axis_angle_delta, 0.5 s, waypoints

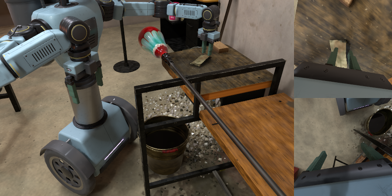R 330 -268 800, 0 0 -100, 0 100 0, 110. L 502 466 669, -2 1 -100, 90 -43 -3, 32. Camera 872 -758 1230, -44 70 -56, 86 50 -6

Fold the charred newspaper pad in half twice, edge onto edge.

right position: 0.0 0.0 0.0
left position: 0.6 0.5 -1.3; rotation: 0.07 0.06 -1.00 4.1; gripper: 2.9
